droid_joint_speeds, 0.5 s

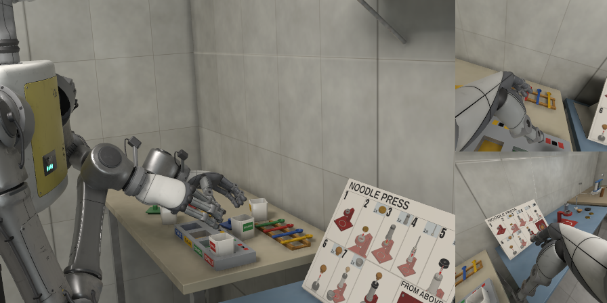R joints 14 2 -72 133 -39 -105 108, 405 73 222, 41 59 -69, 82 -57 0, 104, tips 9 -10 133, 25 112 135, 6 113 135, -11 113 131. L joints -21 60 -19 128 -12 -45 132, 486 402 129, 58 -45 -68, -62 -78 -1, 86, tips 10 0 134, 25 -102 135, 6 -102 135, -11 -102 131. Torso joints 791. Base. Camera 464 -1138 612, 1 98 -21, 100 -3 -6

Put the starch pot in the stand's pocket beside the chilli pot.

[0.00, 0.00, 0.00, 0.00, 0.00, -0.01, 0.00, 0.00, 0.000, 0.000, 0.000, 0.000, 0.000, 0.000, 0.000, 0.000, 0.000, 0.000, 0.000, 0.000, 0.20, -0.36, -0.08, 0.04, -0.20, -0.84, 0.14, 0.18, 0.000, 0.000, 0.000, 0.000, 0.000, 0.000, 0.000, 0.000, 0.000, 0.000, 0.000, 0.000, -0.002, 0.000, 0.000, 0.000]
